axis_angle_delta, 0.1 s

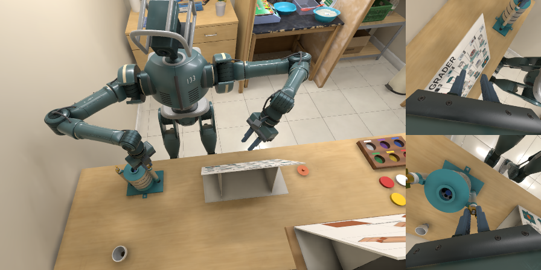R 380 -183 207, 0 0 -100, -66 75 0, 14. L 403 253 321, 16 -47 -87, -94 -35 1, 34. Base. Camera 783 64 983, -56 2 -83, 12 99 -6

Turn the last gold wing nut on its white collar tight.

right position: 0.0 -0.1 0.0; rotation: -0.02 -0.05 -1.00 5.5; gripper: 0.0
left position: 0.0 0.0 0.0
base: 0.0 0.0 0.0
